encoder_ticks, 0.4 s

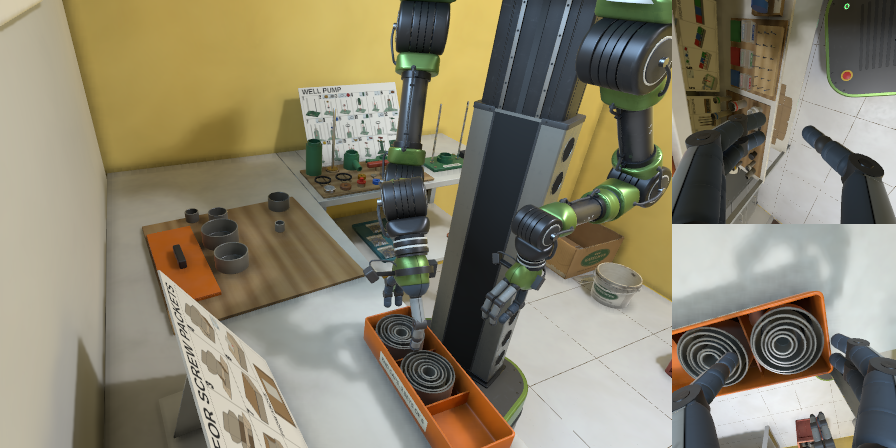R joints -36 14 102 15 -79 160, 484 104 879, 0 0 -100, -53 -85 0, 101, tips 0 -60 145, 12 58 147, -12 58 146. L joints -15 -45 135 0 -103 1, 218 184 778, 44 -12 -89, -86 22 -46, 40, tips 0 29 145, 12 -28 147, -12 -28 147. Torso joints 597. Base. Camera 1026 439 1450, -62 -60 -51, -71 70 4
1642,2209,3212,2214,1148,3864,101,0,-60,145,12,58,147,-12,58,146,1873,1535,3586,2051,877,2058,40,0,29,145,12,-28,147,-12,-28,147,597,0,0,2048

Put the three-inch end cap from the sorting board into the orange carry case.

1603,2344,3027,2251,1180,3800,101,0,-60,145,12,59,146,-12,58,146,1873,1535,3586,2051,877,2058,39,0,29,145,12,-28,147,-12,-28,147,597,0,0,2048
